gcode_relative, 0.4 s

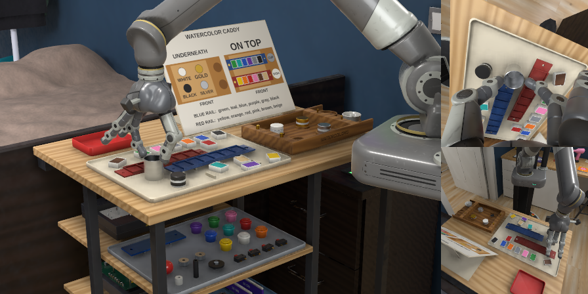R 630 223 71, 3 0 -100, 100 0 3, 44, tips 0 -35 176, 30 123 158, 0 32 178, -30 125 157. Camera -444 1458 639, 55 -77 -33, -82 -58 -1

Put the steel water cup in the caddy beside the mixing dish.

G91 G1 X0.3 Y0.7 Z-4.1 A0.0 B0.0 C0.0 S49.9
M100 (thumb) 0.0 -3.4 0.1
M100 (middle) 0.0 3.9 0.1
